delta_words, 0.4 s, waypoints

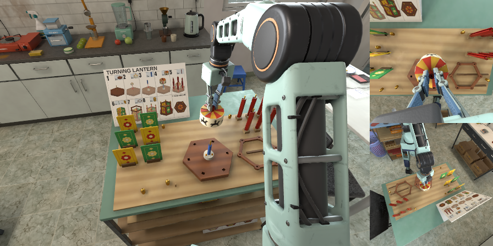R 114 472 574, 0 100 2, 90 -1 44, 15. Base. Camera 721, 0 71 71, 100 0 0

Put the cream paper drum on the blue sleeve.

R left 10 up 1 near 96 tipnear 1 close 7
